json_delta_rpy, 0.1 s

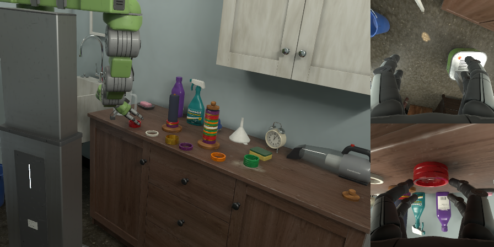R 633 48 43, 66 -39 -64, 50 86 0, 70, tips 18 -45 147, 18 42 147, -18 42 147, -18 -41 147. L 364 478 58, 0 0 -100, 0 -100 0, 126, tips 18 74 147, 18 -74 147, -18 -74 147, -18 74 147. Base. Camera -987 -876 646, 89 34 -31, 39 -92 9

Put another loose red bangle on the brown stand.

{"right": {"grip": 0.54, "thumb": {"thumb_x": 0.0, "thumb_y": -7.2, "thumb_z": 0.0}, "ring": {"ring_x": 0.0, "ring_y": 0.9, "ring_z": 0.0}}}
